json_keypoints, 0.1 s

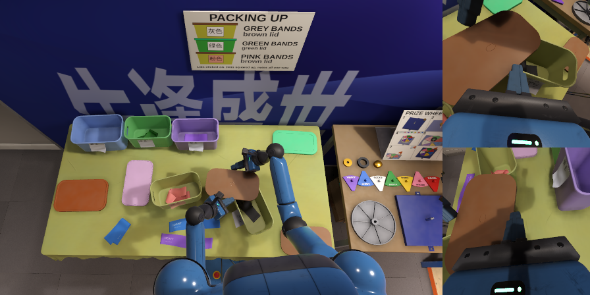R 549 34 942, -5 74 -68, 100 7 1, 0. L 396 62 939, 38 -66 -65, -87 -50 1, 0. Base. Camera 118 117 2247, 38 -2 -93, -5 -100 0
{"right": {"points": [555.1, -54.7, 1023.2, 539.5, 32.8, 942.0, 559.4, 34.3, 942.3]}, "left": {"points": [350.5, 140.9, 1017.3, 387.0, 56.7, 939.4, 404.4, 66.7, 939.2]}, "base": [0.0, 0.0, 0.000]}

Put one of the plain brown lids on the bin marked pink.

{"right": {"points": [553.6, -54.1, 1022.1, 535.9, 33.3, 941.1, 556.2, 35.0, 941.1]}, "left": {"points": [352.4, 140.6, 1018.0, 390.3, 56.6, 940.6, 407.6, 66.7, 940.7]}, "base": [0.3, 0.1, 0.007]}
